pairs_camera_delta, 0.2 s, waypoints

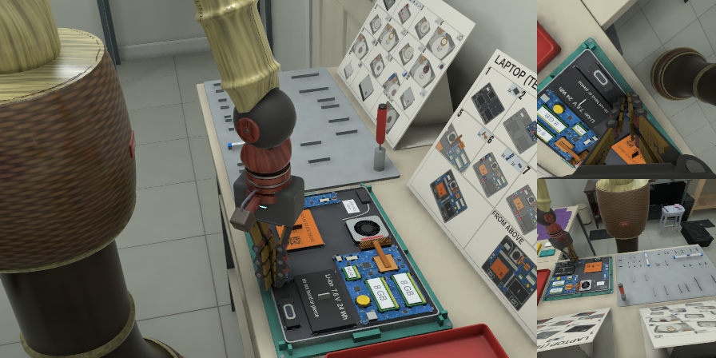R 9 148 937, 5 83 56, -91 -19 36, 6. Camera 1539, -5 -83 -56

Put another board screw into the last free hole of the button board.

position x=+0 y=+1 z=+0 rotation rx=+0.1 ry=-0.1 rz=+0.1 grip=+15
